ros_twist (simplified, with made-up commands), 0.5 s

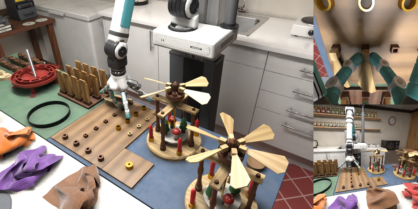R 494 -50 882, 0 0 -100, 59 -81 0, 152, tips 0 -118 127, 112 -36 129, 8 9 148, -72 99 125, -11 -4 148. Base. Camera 1142 616 1509, -66 -49 -57, -58 81 -2

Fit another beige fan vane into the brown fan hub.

twist: {linear: {x: -0.041, y: 0.099, z: 0.139}, angular: {x: 0.01, y: -0.01, z: 0.47}}
gripper: {position: 0.138}
thumb: {thumb_x: 0.000, thumb_y: 0.000, thumb_z: 0.000}
index: {index_x: 0.000, index_y: 0.000, index_z: 0.000}
middle: {middle_x: 0.000, middle_y: 0.000, middle_z: 0.000}
ring: {ring_x: 0.000, ring_y: 0.000, ring_z: 0.000}
little: {little_x: 0.000, little_y: 0.000, little_z: 0.000}
cmd_vel: {linear: {x: 0.000, y: 0.000}, angular: {z: 0.000}}
